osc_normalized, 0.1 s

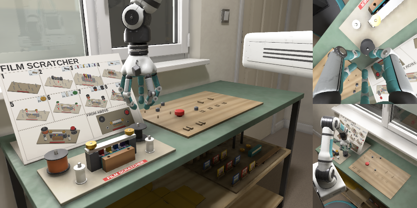R 389 399 891, 0 0 -100, 97 23 0, 48, tips 0 -33 146, 29 -10 146, 19 26 145, -18 25 145, -29 -10 146. Base. Camera -280 626 1103, 88 -37 -29, -39 -92 -2

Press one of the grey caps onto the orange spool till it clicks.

[0.084, -0.099, 0.006, 0.001, 0.001, 0.027, 0.45, 0.000, 0.000, 0.000, 0.000, 0.000, 0.000, 0.000, 0.000, 0.000, 0.000, 0.000, 0.000, 0.000, 0.000, 0.000, 0.000, 0.000, 0.000]
